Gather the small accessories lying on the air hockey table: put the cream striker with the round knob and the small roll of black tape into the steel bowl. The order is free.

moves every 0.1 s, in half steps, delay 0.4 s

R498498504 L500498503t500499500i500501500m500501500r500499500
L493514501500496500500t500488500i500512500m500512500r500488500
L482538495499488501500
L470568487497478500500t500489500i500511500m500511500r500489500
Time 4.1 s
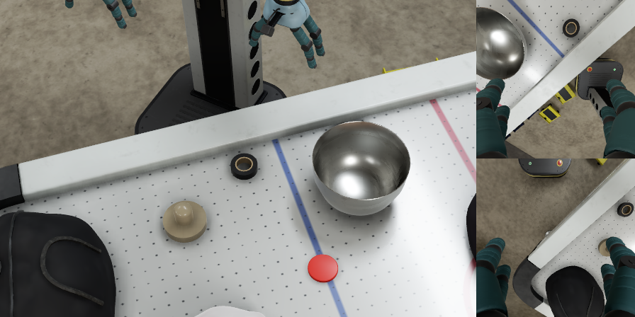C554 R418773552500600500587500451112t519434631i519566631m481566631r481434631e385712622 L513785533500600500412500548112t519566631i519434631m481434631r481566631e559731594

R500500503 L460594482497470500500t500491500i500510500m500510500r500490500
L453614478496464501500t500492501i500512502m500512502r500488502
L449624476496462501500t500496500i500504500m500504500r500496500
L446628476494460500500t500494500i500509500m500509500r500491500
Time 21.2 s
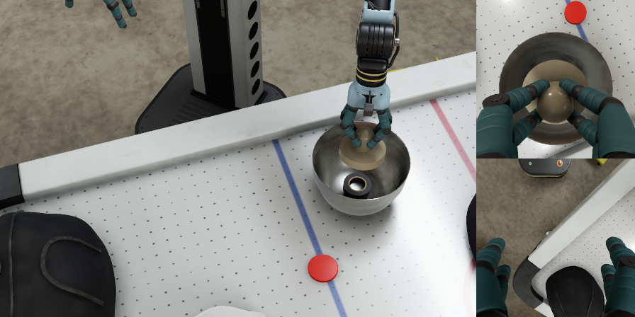C554 R418773553500600500587500451112t519434631i519566631m481566631r481434631e385712622 L552822502495594466401500516009t520511629i519486630m481482630r481517630e558736589

L498580504
L498562504
L498546504
L498528504
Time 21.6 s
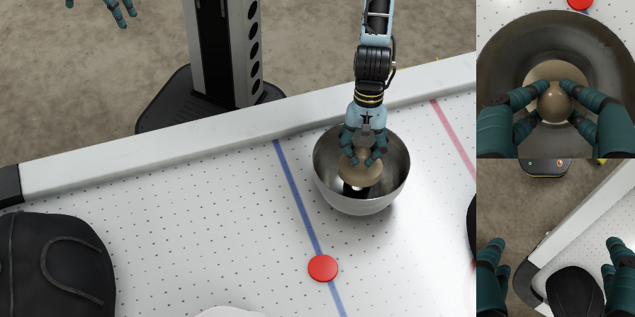C554 R418773552500600500587500451112t519434631i519566631m481566631r481434631e385712622 L552838502495594466401500516009t520511629i519486630m481482630r481517630e557744586

hold
hold
hold
L500504503
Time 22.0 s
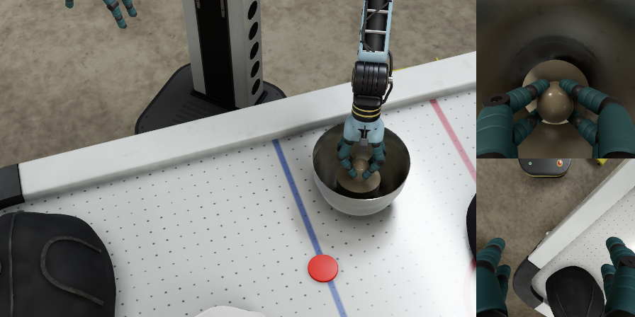C554 R418773552500600500587500451112t519434631i519566631m481566631r481434631e385712622 L551850502495594466401500516009t520511629i519486630m481482630r481517630e556752583

hold
hold
hold
hold
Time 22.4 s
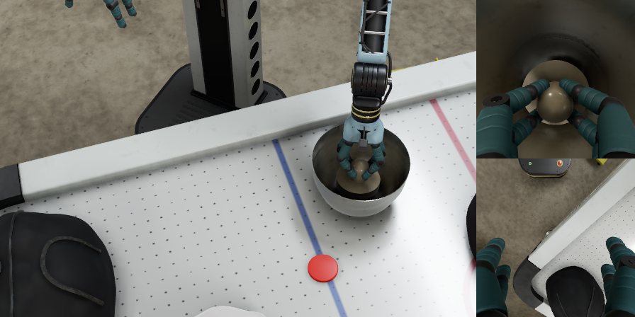C554 R418773553500600500587500451112t519434631i519566631m481566631r481434631e385712622 L551850502495594466401500516009t520511629i519486630m481482630r481517630e556754583

Lt499484492i500527485m500530484r500471484
L500502503t499501499i500508496m500511495r500490495
L500498503t499521502i500484501m500487501r500514501
L500492503t499527502i500475501m500478501r500523501
L499470501t499528501i500471501m500474501r500525501
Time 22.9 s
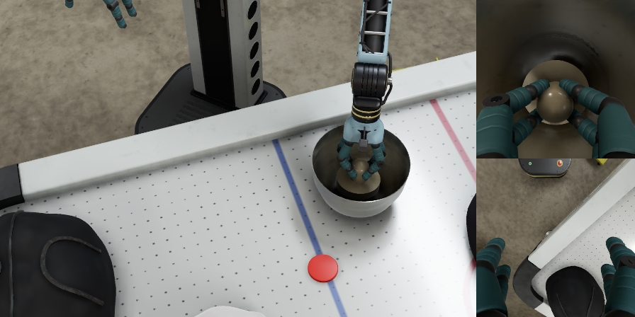C554 R418773553500600500587500451112t519434631i519566631m481566631r481434631e385712622 L551850502495594466401500516009t520511629i519486630m481482630r481517630e556753583

L498442504t499515500i500482500m500483500r500517500
L497412506t499504500i500493500m500493500r500506500
L495392510m500499500
L494380514
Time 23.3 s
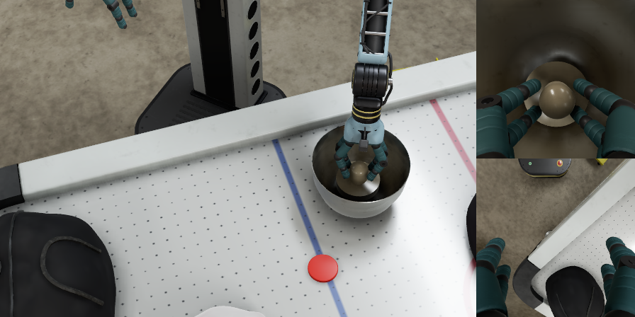C554 R418773552500600500587500451112t519434631i519566631m481566631r481434631e385712622 L552850502495594466401500516045t519532631i519471631m481470631r481530631e556753583

L492376518i500501500
L490382525
L487392528
L489414526
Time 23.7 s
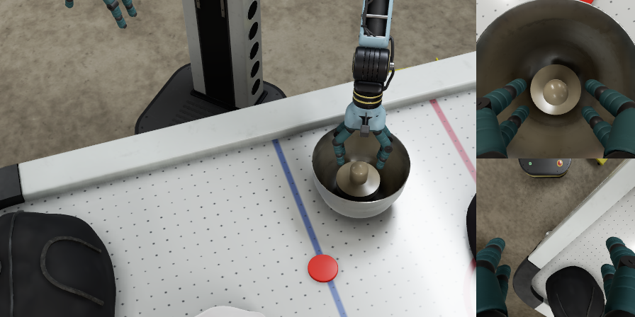C554 R418773553500600500587500451112t519434631i519566631m481566631r481434631e385712622 L551837503495594466401501516065t518541631i519459631m481459631r481541631e557745585

L490434522
L495460515
L497478508
hold
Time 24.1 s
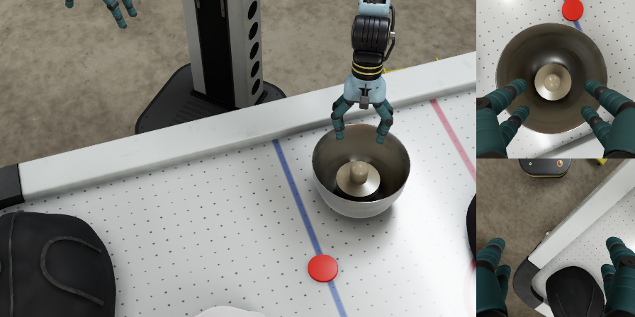C554 R418773552500600500587500451112t519434631i519566631m481566631r481434631e385712622 L550819506495594466401501515065t518540631i519460631m481459631r481540631e558731591

hold
hold
hold
hold
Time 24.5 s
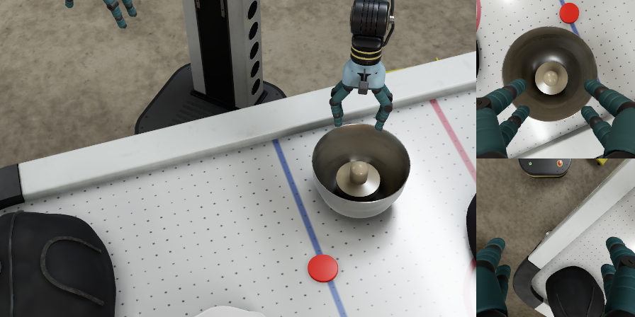C554 R418773552500600500587500451112t519434631i519566631m481566631r481434631e385712622 L549813508495594466401500516064t518540631i519460631m481459631r481540631e557726595

hold
hold
hold
hold
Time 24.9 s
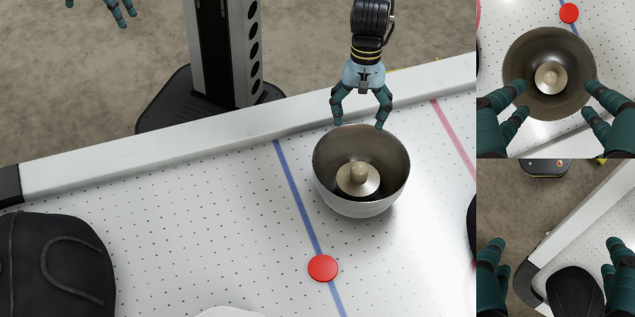C554 R418773552500600500587500451112t519434631i519566631m481566631r481434631e385712622 L549813508495594466401500516064t518540631i519460631m481459631r481540631e557726595

hold
hold
hold
hold
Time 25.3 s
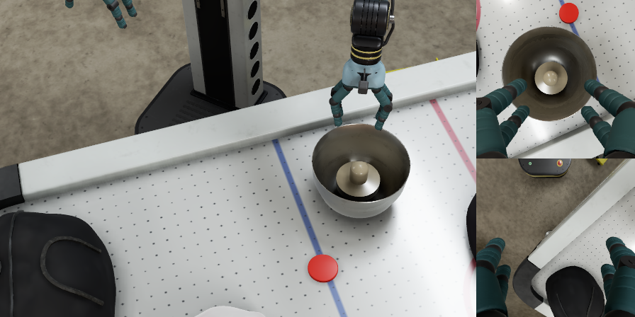C554 R418773552500600500587500451112t519434631i519566631m481566631r481434631e385712622 L549813508495594466401500516064t518540631i519460631m481459631r481540631e557726595

done
